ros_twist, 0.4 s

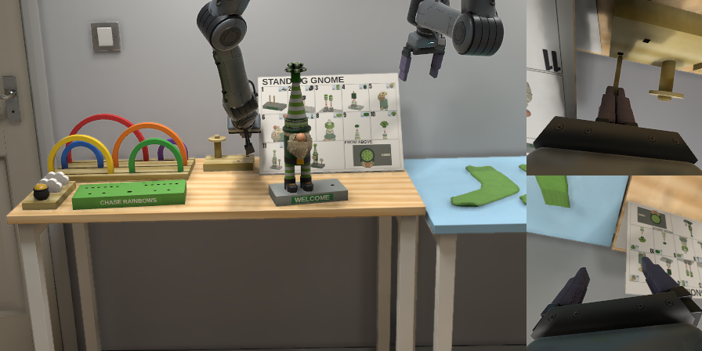R 335 -301 273, 31 0 -95, -1 100 0, 94. L 583 146 102, 80 -35 -49, 40 92 0, 7. Base. Camera -1465 908 614, 89 -35 -29, -38 -93 -3

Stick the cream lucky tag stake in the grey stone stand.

right_twist: {linear: {x: 0.000, y: 0.000, z: 0.000}, angular: {x: 0.00, y: 0.00, z: 0.00}}
right_gripper: {position: 0.094}
left_twist: {linear: {x: -0.113, y: 0.050, z: 0.058}, angular: {x: 0.00, y: 0.03, z: 0.00}}
left_gripper: {position: 0.000}
cmd_vel: {linear: {x: 0.000, y: 0.000}, angular: {z: 0.000}}
